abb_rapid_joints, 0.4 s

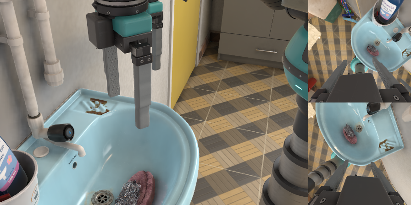R joints 35 84 -20 129 98 -100 34, 286 -297 1011, 4 8 -100, 16 -98 -7, 70. L joints 111 4 -95 61 -70 97 -123, 461 -38 1099, 0 0 -100, 0 -100 0, 80. Torso joints 241. Camera 628 317 1365, -42 -71 -56, -86 51 0
T_ROB_R: MoveAbsJ [35.1,84.0,-19.8,128.7,97.5,-100.1,33.6], vmax, fine, tool0;
T_ROB_R: g_MoveTo 70.0;
T_ROB_L: MoveAbsJ [110.8,3.8,-95.0,60.5,-70.2,97.1,-123.0], vmax, fine, tool0;
T_ROB_L: g_MoveTo 80.0;
Set_torso [240.7];

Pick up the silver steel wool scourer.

T_ROB_R: MoveAbsJ [33.3,68.4,-27.2,117.6,84.5,-92.1,12.8], vmax, fine, tool0;
T_ROB_L: MoveAbsJ [110.8,3.9,-95.0,60.6,-70.2,97.1,-122.9], vmax, fine, tool0;
